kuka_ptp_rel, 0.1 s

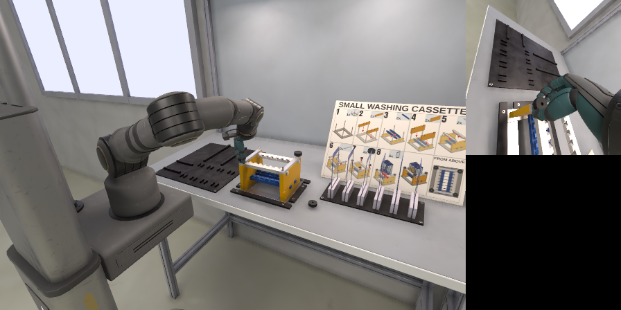R joints 103 64 86 118 -39 48 -50, 409 -123 125, 0 0 -100, 68 73 0, 21, tips 10 22 106, 19 55 105, 2 55 106. Torso joints 570. Base. Camera -281 -596 502, 74 54 -40, 56 -82 -8

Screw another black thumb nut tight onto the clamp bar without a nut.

PTP_REL {A1 -0.04, A2 0.01, A3 -0.03, A4 -0.05, A5 0.00, A6 0.01, A7 -0.01}
GRIP(21.5)
SET_thumb({thumb_x -0.4, thumb_y -1.7, thumb_z 0.0})
SET_index({index_x 0.2, index_y 2.6, index_z 0.1})
SET_middle({middle_x 0.0, middle_y 1.0, middle_z 0.0})
